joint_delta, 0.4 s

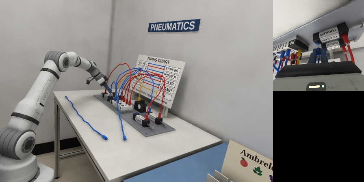R joints -12 34 70 -42 62 81, 760 9 908, 40 -52 -76, 80 60 1, 13. Torso joints 253. Base. Camera -343 -658 1240, 90 37 -24, 40 -91 11

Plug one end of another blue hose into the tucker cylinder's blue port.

R500503515493486514487 B500500500
